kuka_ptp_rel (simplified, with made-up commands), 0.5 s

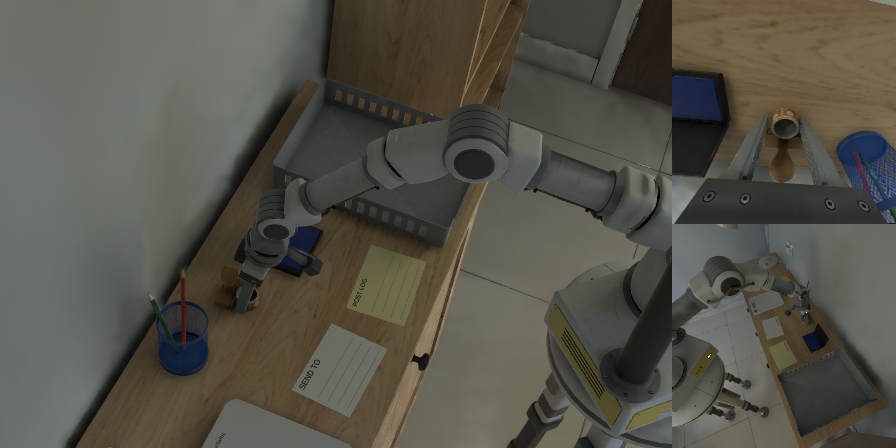R joints -56 69 5 66 -11 36 21, 372 553 822, 12 12 -98, -71 71 0, 46. Torso joints 362. Camera -642 965 2391, 55 -30 -78, -39 -92 9

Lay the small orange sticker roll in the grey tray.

PTP_REL {A1 0.31, A2 -4.04, A3 0.05, A4 4.35, A5 0.05, A6 -0.32, A7 0.01}
GRIP(35.6)
